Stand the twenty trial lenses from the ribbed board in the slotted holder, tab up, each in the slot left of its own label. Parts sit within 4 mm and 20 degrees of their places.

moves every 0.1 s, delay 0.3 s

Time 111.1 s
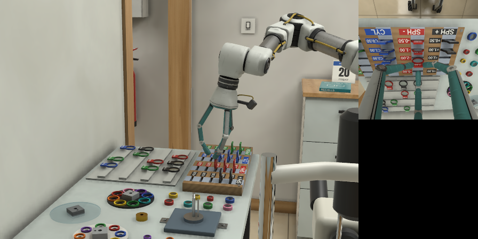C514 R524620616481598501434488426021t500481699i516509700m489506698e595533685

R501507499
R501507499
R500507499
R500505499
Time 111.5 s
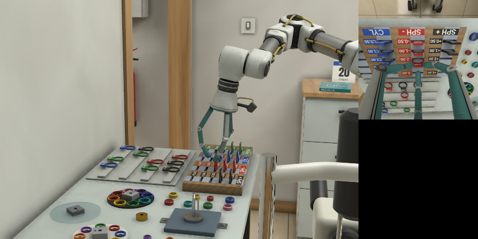C514 R524622616481598501434488426021t500481699i516509700m489506698e595534685

R500503498i494495498
hold
hold
R501499499
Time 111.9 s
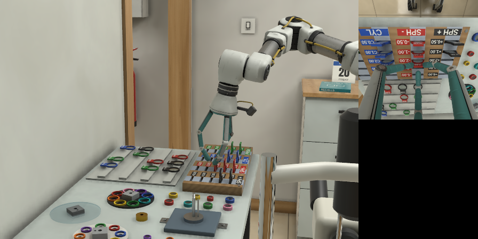C514 R524624616481598501434488426021t500481699i516510700m489506698e594535685

hold
hold
hold
Rt500502500i498497499
Rt500501500i500499500
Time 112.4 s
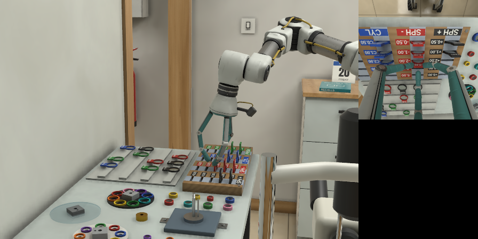C514 R524624616481598501434488426021t500481699i516510700m489506698e594535685

Rt500499500i501500500m499501500
Rt500498500i501501500m498501500
Rt500497500i502501500m497501500
Rt500497500i502501500m497502500
Ri503501500m495503501
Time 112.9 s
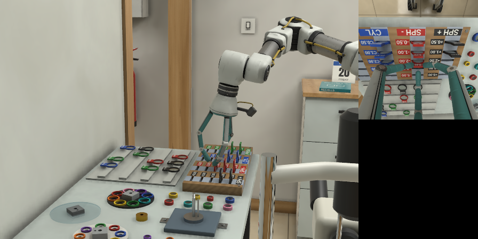C514 R524624616481598501434488426023t500480699i517511700m489507698e594535685

Rt500499500m495503501
Rm495503501
hold
R498496499
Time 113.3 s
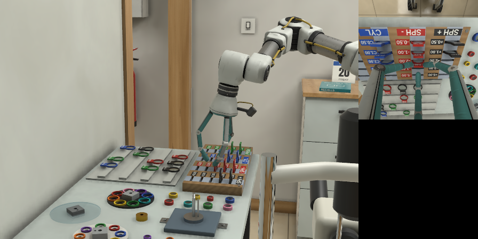C514 R524624616481598501434488426031t500476699i519512700m484509699e594536685

R493490500
R485486503
R476485507500500501500e497494496
R466489512501500503500e494496494
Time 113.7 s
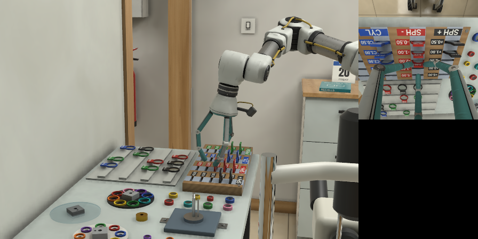C514 R524624616481598501434488426034t500476699i520512700m480511699e594535685

R455495517502500505500e490501493
R447501521502500506500e488508492
R441504525502500507500e485512491
R439504526502500508500e485511490
